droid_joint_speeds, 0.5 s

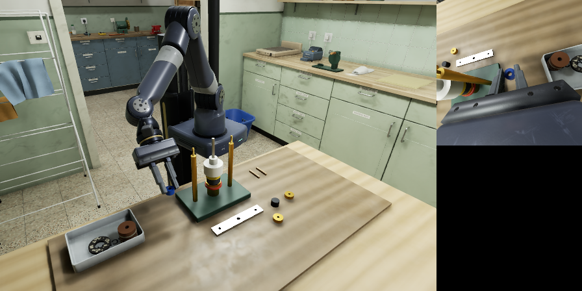R joints 69 39 83 56 46 86, 383 -480 931, 69 -15 -71, -21 -98 0, 23. Torso joints 436. Base. Camera 849 -804 1360, -59 65 -48, 73 68 1

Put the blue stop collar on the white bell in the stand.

[-0.07, -0.39, -0.09, -0.32, 0.25, 0.54, 0.86, 0.000, 0.000, 0.000, 0.000]
